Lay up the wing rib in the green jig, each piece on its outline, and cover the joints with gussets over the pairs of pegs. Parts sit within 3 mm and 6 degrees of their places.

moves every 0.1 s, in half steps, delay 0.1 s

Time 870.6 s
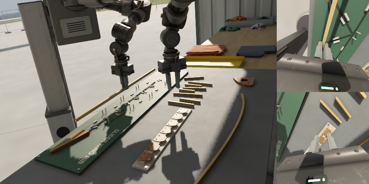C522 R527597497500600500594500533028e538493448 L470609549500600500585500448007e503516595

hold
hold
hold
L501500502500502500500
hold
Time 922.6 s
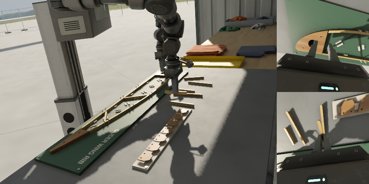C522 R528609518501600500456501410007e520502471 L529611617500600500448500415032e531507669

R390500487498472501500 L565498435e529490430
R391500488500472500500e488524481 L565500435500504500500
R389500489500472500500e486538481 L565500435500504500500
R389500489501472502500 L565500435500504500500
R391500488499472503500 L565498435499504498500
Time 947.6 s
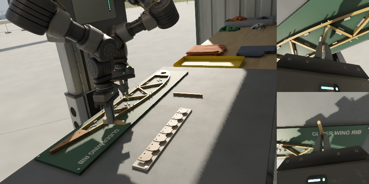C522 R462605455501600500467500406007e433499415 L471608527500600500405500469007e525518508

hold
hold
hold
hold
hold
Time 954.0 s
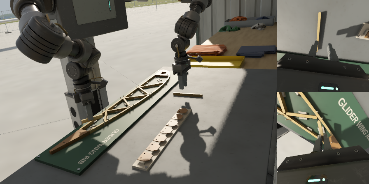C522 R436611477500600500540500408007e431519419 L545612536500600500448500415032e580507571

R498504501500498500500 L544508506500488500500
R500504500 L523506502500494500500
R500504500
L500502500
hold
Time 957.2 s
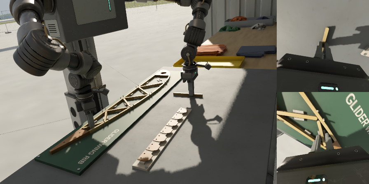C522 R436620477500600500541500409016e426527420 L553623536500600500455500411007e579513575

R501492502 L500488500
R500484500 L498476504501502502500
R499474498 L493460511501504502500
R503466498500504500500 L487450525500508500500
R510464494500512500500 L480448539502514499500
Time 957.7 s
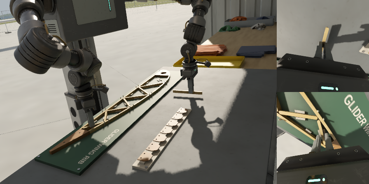C522 R436617477500600500541500409015e428525420 L553618537500600500454500411007e580510576

R523470483500526500536 L470458554502520499500
R538480471500544500500 L466470562500524500500
R552490458500562500500 L463484568501526502500
R562496449500574500500 L462494571501526502500e500514557
R567500446500580500500 L460500572500528500500e495524555
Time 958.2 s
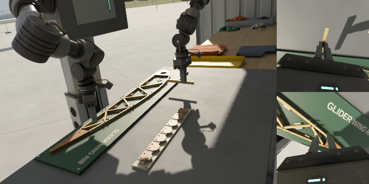C522 R443611472500600500514500401034e429517417 L546609550500600500439500421007e582505586

R571500444500580500500 L459500571500528500500
R572500445500582500500 L462500571500526500500
R571500444500582500500e509482499 L461500569501526502500
R571500444497582499500 L459500571501526502500e487526565
R571498444497580499500 L461500569500526500500
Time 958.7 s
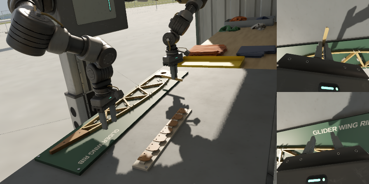C522 R460611458499600501446500416051e428512415 L536609568500600500422500437007e581510599

R567500446500582500500 L462500571500526500500
R569500445500582500500 L462500571500526500500
R569500445500582500500 L460500572500526500500
R569500445499580498500 L459502571500526500500
R567500446499580498500 L464506563498524501500
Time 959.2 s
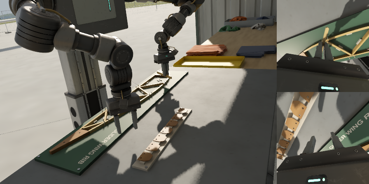C522 R478611443499600501404500472051e433512417 L526609586500600500410500457007e577515617

R569502445498582501500 L470510554498520501500
R565506450498574501500 L479510542500516500500
R554512459499562498500 L487508525500510500500
R539512468499546498500 L493506511500506500500
R524510478499530498500 L495504503
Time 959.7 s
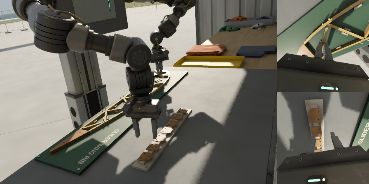C522 R494612431500600500407499537051e441515422 L519611598500600500404500472007e569515635

R513504487500516500500 L498504501
R504502495
R502502499
hold
L499500498
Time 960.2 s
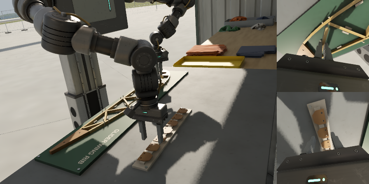C522 R498614428500600501413499550051e444517425 L519612599500600500404500473007e568515636

hold
hold
hold
R497506499 L497508499504500502500
R497514499 L499516498509500504500
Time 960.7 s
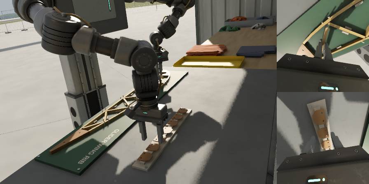C522 R498614428500600500413500550051e444517425 L519612599500600500404500473007e568515636

R498524497 L503522498514500503500
R501526497497500499500 L505522497
R499526498 L502518496506500501500
R499522503 L501514494
R499514503 L500510496
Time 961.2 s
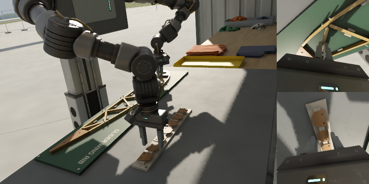C522 R498619427500600499413500550051e445520426 L519617598498600507404500472007e572520625

R500508500 L498510497497500499500
L497512499493500497500
R499502498502500499460 L499510503491500496500
R498498501500500500460 L499506506489500497500
R499498503500500500460 L498506504492500498500
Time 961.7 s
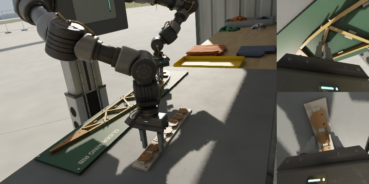C522 R497622427500600500413500550046e445521427 L519619597499600504404500473007e570521629

R501498502500500500490 L499504503494500499500
R502500499500500500490
R499500498500500500490
L499500498
hold
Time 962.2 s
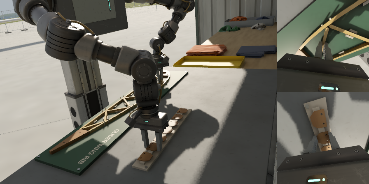C522 R497621427500600499413500550038e445521427 L519620598500600500404500473007e567519635

hold
hold
hold
L500500500500500500510
hold
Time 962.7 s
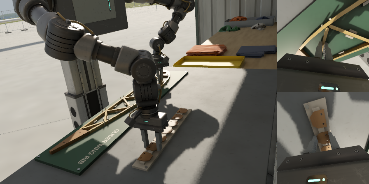C522 R497621427500600499413500550038e445521427 L519620598500600500404500473007e567519635

hold
hold
hold
R500494500 L500496500
R498488501 L500488500
R495476508e495480489 L500478500
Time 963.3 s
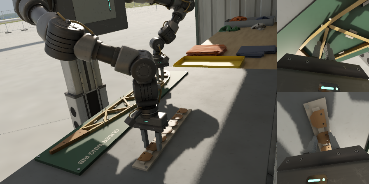C522 R497621427500600500413500550038e445521427 L519620598500600500404500473017e567519635

R489466516 L499468498
R477460535 L500466488500502500500
R465464553 L501468476501506502534
R457474567 L504476450501510502500e541514401
R452484573 L509484428500514500500e549518356
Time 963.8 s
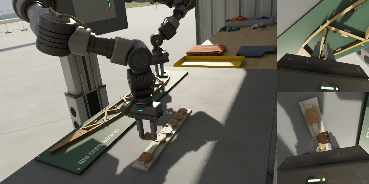C522 R493613434500600499413501550038e440517422 L519613596500600500403500474017e570517632

R449494580e487498491 L515494408502520499500e546520325
R450498579e498492497 L516498398502522499500e530510323
R449500580e503500501 L516500391502524499500e518500337
R448500582e509502506 L514500392502524499500e509492360
R448502582e518498510 L514502392500522500500e499486382
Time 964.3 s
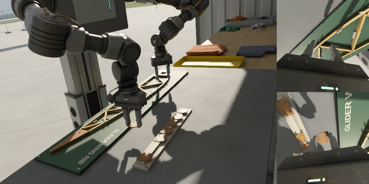C522 R481611453500600499413501550038e437516420 L522611573500600500400500491051e579520594

R450500581e523504514 L514500392500522500500e495482399
R450500581e531504519 L514500392500524500500
R450500581e538502523 L513500390500524500500
R449500580501500502500e544508532 L513500390500524500500
R448500582e545518538 L514500392500522500500
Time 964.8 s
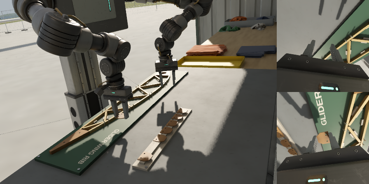C522 R468611474500600499413501550038e444517425 L526611546500600501401500511051e577516568

R450500581e560508550 L514500392500522500500
R447500581e566510560 L514498392497522499500
R449502580e565518570 L514500392497524499500
R450504581e573516582 L514500392498524501500
R457508570e566514582 L515500389500524500500
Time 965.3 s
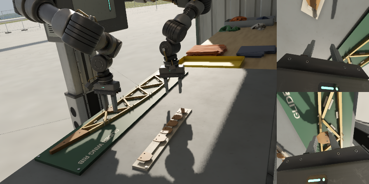C522 R455611494500600500413500550038e458521438 L530611518500600500405500531051e572512551

R466510555 L514504394500522500500
R476510537 L512508407499518498500
R485508521 L510512425499516498500
R492506510 L507510451500510500500
R498504504 L502506470498506501500
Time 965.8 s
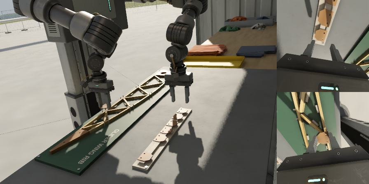C522 R447613507500600500413500550038e468525453 L533612495500600501411500546051e563511535

R501504502 L501504487
hold
L500502500
hold
hold
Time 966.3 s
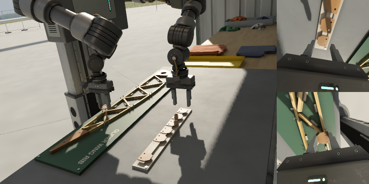C522 R447614508500600500413500550038e468526454 L533614490500600500413500550051e561512533

R498504501 L500508500
R498506501 L500514500
R498510501 L500522500
R498512501 L502526499499502498500
R498514501 L500528500
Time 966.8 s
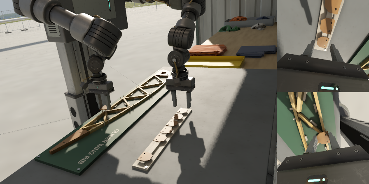C522 R447615508500600500413500550038e468527453 L533616489500600500413500549051e560514533

R500512500 L500524500
R500510500 L500516500
R500508500 L500508500
R500508500
R500508500
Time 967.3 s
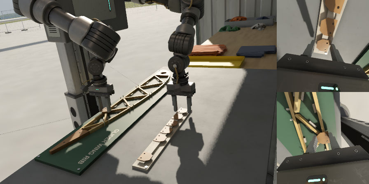C522 R447618508500600500413500550038e466530453 L534621489500600500414500550051e559517533

hold
L500500500
L500500500500500500460
L500500500500500500460
L500498500500500500460
L500498500500500500460
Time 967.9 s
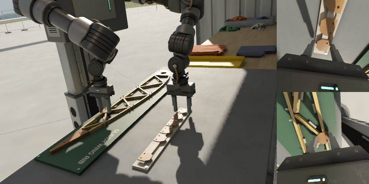C522 R447619508500600500413500550038e465531453 L533621489500600500414500550051e559517533

L500500500500500500490
L500500500500500500490
L500500500500500500490
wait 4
R498502501500500500510
R498502501500500500508
hold
R500500500
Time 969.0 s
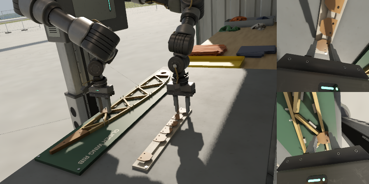C522 R447619508500600500413500550044e465531453 L534621489500600500414500550038e559517533

R500496500 L499496498
R500492500 L500492500
R501486502 L499482506501496502500
R500478500 L499470513503488501500
R503472498 L496462528502472499500
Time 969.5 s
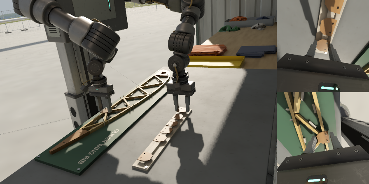C522 R447618508500600500413500550046e466530453 L533620490500600500413500549038e559516533

R508470490 L495462548500454500500
R516474480500500500505 L492468566500436500500
R529482467 L492478578500424500500
R541490456 L491488586502418499500
R550496445 L491496586500416500500e528512560
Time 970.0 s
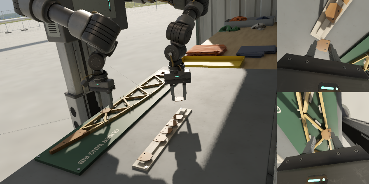C522 R450611504500600500413500550051e467523449 L532611502500600500400500508038e567514543

R553498441 L489498585500414500500
R554500440e465466444 L489500587501414502500
R554500440e467468452 L490502589503414501500e521504553
R553500441e470472460 L492500588502414499500e519496545
R554500440e473474465 L492500588500414500500e516500551
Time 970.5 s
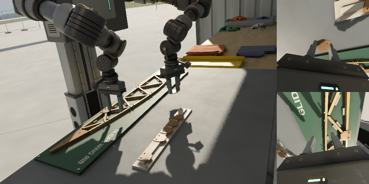C522 R463611490500600500413500550051e458515435 L530611524500600500421500439038e574517558

R553500438e477476472 L489500587500414500500e517508560
R554498440e481478477 L489500587500414500500
R554500443e483484480 L490500589502414499500
R553500441e489484486 L491500586500414500500
R554500440e494482490 L489500587501414502500
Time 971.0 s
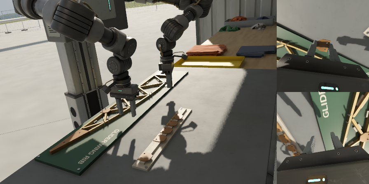C522 R477611474500600500413500550051e453509428 L527611546500600500484500401038e577519573

R554498440e498480494 L491500586500416500500
R554500440 L492500588500416500500
R554500440 L492500588500414500500
R553500441 L491502586501416502500
R554500440 L489506580503422501500
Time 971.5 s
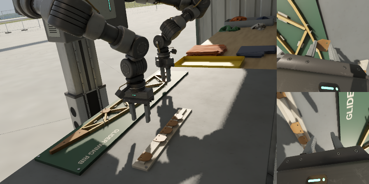C522 R490611459500600500413500550051e453505427 L525611568500600500555500417038e578521594

R554502440 L490510567502434499500
R550506445 L495510548500452500500
R539512454 L498508530500470500500
R531512466 L499506517500484500500
R519508478 L497504507500492500500
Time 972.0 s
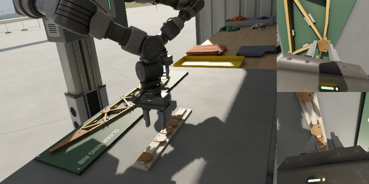C522 R503612445500600500413500550051e456506430 L524613584500600501589500454038e576521613

R510506486 L498504501
hold
R500502500 L500502500
L500502500
hold
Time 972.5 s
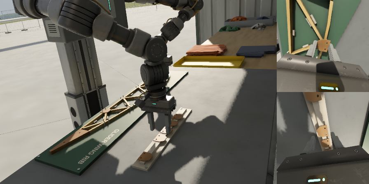C522 R506614442500600500413500550051e458507432 L523614584500600501591500458038e575521615

hold
hold
R499508498 L499502498
R499514498 L499506498
R497522499 L499510498
R499526498e503514508 L500514500
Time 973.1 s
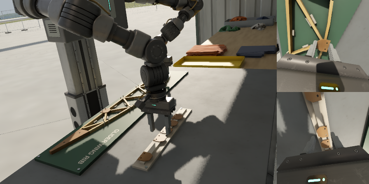C522 R506615442500600500413500550051e458508432 L523614584500600501591500458038e575522615

R499528498e506516510 L500514500497500499500
R500524500 L502512499
R500516500 L500510500
R500508500 L499508498
L499508498
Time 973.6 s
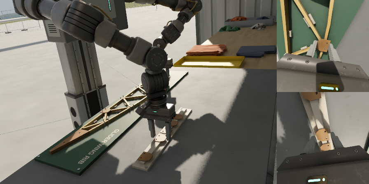C522 R505621442500600500413500550051e459512434 L523618584500600500590500457038e574523618

R499502498 L500506500
L500504500
hold
hold
R500500500502500499460
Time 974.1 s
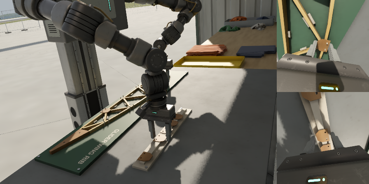C522 R505622441500600500413500550051e459513435 L523619584500600500590500457038e573524618

R500498500502500499460
R500498500500500500460
R500498500500500500460
R500500500500500500490
R500500500500500500490
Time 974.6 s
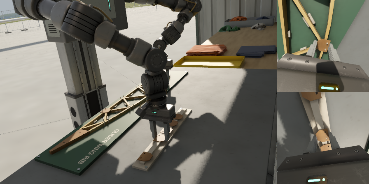C522 R505621441500600500413500550038e458513434 L523619584500600500590500457038e573524618

R498500501500500500490
hold
L498500501
hold
hold
hold
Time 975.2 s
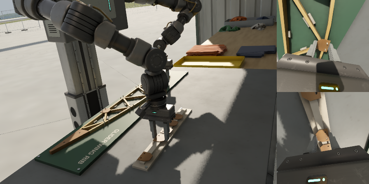C522 R505621442500600500413500550038e458513434 L523619584500600500590500457038e573524618

hold
hold
L500500500500500500510
L500500500500500500508
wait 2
R500496500 L500498500
R500492500 L500494500
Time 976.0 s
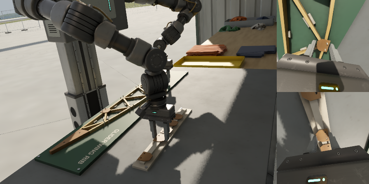C522 R505621442500600500413500550038e458513434 L523619584500600500590500457046e573524618

R499482503498496501500 L500484500
R495470510498488501500 L500476500
R491462523500472500500 L500470496
R482462539502454499500 L503470489
R476468553500436500500 L507472474502500499505
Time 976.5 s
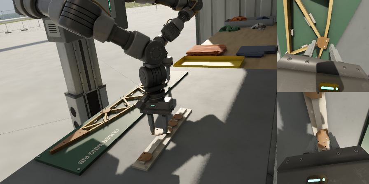C522 R504615445500600500408500538038e458508432 L523614584500600499590500457046e574522617

R472478565500422500500e503478498 L513480456
R471488570501416502500 L518488439
R469496571501414502500e510494508 L523494428
R469498571501414502500e508504509 L525496423
R468500572500414500500e514504515 L525496420
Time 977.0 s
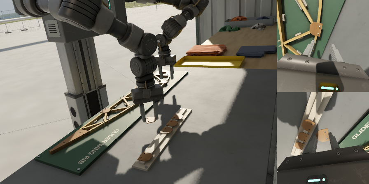C522 R497611461500600500405500470038e459502432 L528610570500600500591500457051e578520600

R468500570500414500500 L524496421
R468502572500414500500e521506522 L525496423
R469500571500414500500e519514523 L526496422
R469500571500414500500 L525496420500498500500
R471498570501414502500 L524496421
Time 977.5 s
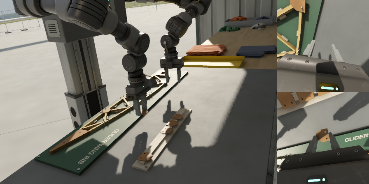C522 R489611479500600500452500412038e464504437 L534609550500600500591500458051e580516584

R469500571501416502500 L524496421
R468500572500416500500e526516538 L524496421
R468500572500414500500e520530535 L525496420
R468502572500414500500e516542537 L525496420
R468504570500414500500e514548541 L524496421
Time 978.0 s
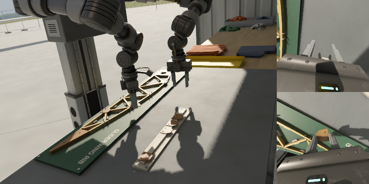C522 R481611497500600500525500403038e471507447 L540608530500600500591500458051e578514570

R472506568500420500500e516542544 L524496421
R477510557500434500500e515534543 L525496420
R483510541500452500500e506532529 L523498428498498501500
R488508526501468502500e498530515 L518498442
R493506511500482500500e497520507 L513498456
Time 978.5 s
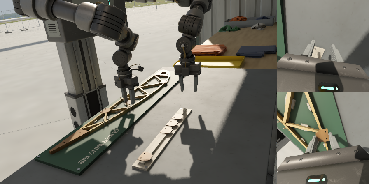C522 R476613512500600500574500433038e474517456 L546608511500600500591500459051e575512558

R496506505 L510498470
R498504501 L505498482
hold
R500502500
hold
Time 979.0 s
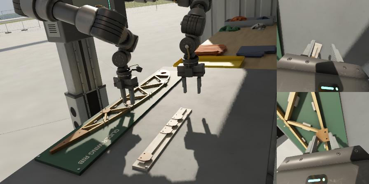C522 R475614513500600500577500436038e474520457 L548607505500600500591500459051e573511553

hold
R500500500
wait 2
R500502500
R498506501
R498510501
R498512501
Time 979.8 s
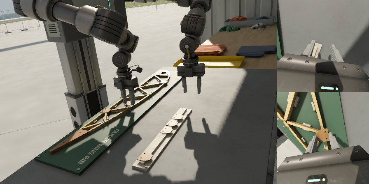C522 R475614513500600500577500436038e474520458 L548607505500600500591500459051e573511554

R500512500
R500510500
R500510500
R498510501
R500508500
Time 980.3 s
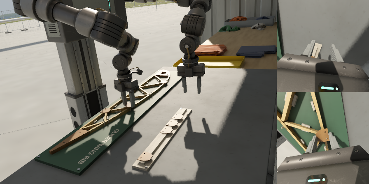C522 R475618513500600500577500436038e473522458 L548607505500600500591500459051e573511554

R500506500
R500504500
hold
hold
R500502500500498500510
R500502500500498500508
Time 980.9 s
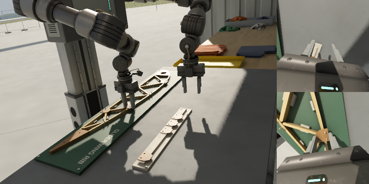C522 R475619513500600500577500436038e472523458 L548607505500600500591500459051e573511554

hold
hold
R498496501 L498500497
R498492501 L491500489
R500486500 L478502473500502500500
